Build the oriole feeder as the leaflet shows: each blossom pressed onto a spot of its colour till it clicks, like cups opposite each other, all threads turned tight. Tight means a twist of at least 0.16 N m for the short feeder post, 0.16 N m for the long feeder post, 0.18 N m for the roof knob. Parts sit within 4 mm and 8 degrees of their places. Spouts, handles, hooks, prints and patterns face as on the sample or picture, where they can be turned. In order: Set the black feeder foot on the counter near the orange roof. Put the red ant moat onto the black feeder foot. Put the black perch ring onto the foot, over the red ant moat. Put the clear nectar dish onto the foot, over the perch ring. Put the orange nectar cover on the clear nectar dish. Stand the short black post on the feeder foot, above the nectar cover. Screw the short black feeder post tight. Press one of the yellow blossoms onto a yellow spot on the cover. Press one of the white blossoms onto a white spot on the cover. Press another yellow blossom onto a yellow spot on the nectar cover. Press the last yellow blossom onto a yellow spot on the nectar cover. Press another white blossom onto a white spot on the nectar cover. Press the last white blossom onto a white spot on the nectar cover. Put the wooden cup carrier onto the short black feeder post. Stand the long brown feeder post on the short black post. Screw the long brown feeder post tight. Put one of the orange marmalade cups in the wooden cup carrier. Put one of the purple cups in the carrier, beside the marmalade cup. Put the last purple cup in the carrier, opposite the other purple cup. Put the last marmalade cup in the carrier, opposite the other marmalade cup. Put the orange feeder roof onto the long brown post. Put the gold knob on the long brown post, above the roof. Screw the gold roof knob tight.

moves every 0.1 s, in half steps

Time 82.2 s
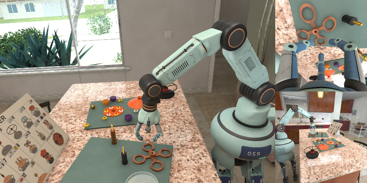C524 R502634431494599511419489557049t500468646i529516647m472517647e581532447

R475516397492482494500
R475516399492482494500
R477516396493480496500
R478516400493480496500
R479520404493482496500
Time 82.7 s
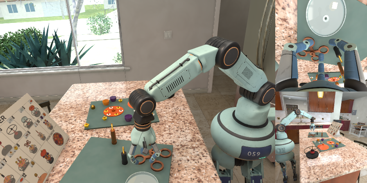C524 R496638403499600504409497542049t500468646i529516647m472517647e572546435

R480526414493484496500
R482530428495488497500
R489532455496492499500
R496530480
R499518496498498501500
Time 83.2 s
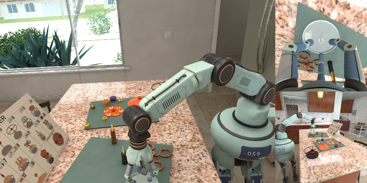C524 R493646389501600501406500534049t500468646i529516647m472517647e566559428

hold
hold
hold
hold
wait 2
R501510498t500504500i495497500m504497500
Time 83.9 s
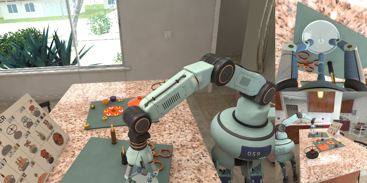C524 R493646389500600500406500534049t500468646i528516647m472517647e566559428

R503522497
R504534499t500504500m504497500
R502540499t500501500i497499499m502499499
R500534500t500506498i492495497m508495497
R500522500t500501500i497498499m503499499
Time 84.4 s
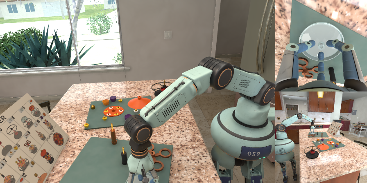C524 R494655389500600500406500534033t500475645i520512645m479512645e565562427

R500510500t500505498i492496497m508496497
Rt500498502i504502502m497502502
hold
hold
Rt500505500i496498501m504498501
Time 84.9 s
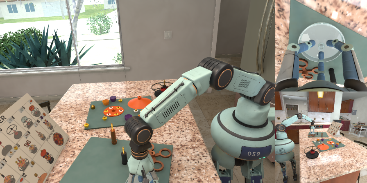C524 R494656389500600500406500534036t500473647i523513647m478513647e565563427

Rt500513500i489494500m510494500
Rm510494500
Rt500505498i493496497m506496497
Rt500508495i488493493m512493493
Rt500510494i486492491m514492491
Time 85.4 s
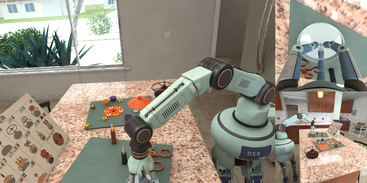C524 R494656389500600500406500534015t500484646i513507646m486508646e565563427

Rt500514493i483491490m517491490
Rt500514493i483490489m518491490
Ri483490489
R500496500
R500492500m517490489
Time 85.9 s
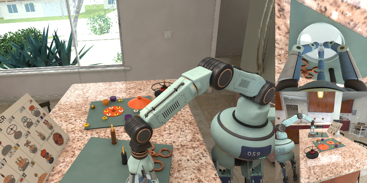C524 R494655389500600500406500534014t500485645i513507645m487508645e565563427

R501482502
R502470508500502500500
R510458535500508500500
R520456565500516500500
R526462586500520500500
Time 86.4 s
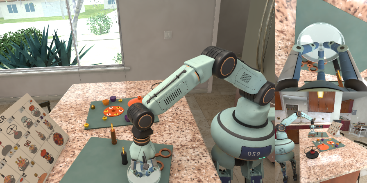C524 R497646399500600500409500542014t500485645i513507645m487508645e569553431

R531472601500524500500
R534482605502524499500
R534484605501524498500
R532486605501524498500
R532486607502526499500
